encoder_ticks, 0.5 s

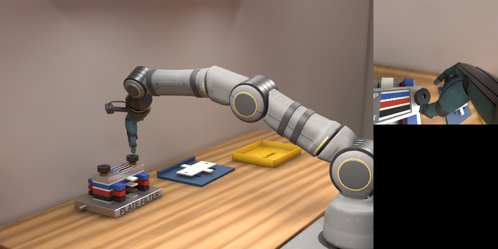R joints -8 55 -10 40 -21 61 54, 688 -19 941, 0 0 -100, 73 -69 0, 31, tips 13 9 104, 13 70 105, 5 36 63. Torso joints 475. Base. Camera -313 1111 1337, 57 -79 -22, -81 -59 0
1954,2673,1936,2500,1810,2746,2661,31,13,9,104,13,70,105,5,36,63,475,0,0,2048

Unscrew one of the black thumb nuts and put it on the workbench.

1943,2702,1922,2480,1806,2764,2710,11,13,19,103,13,60,104,5,36,62,475,0,0,2048
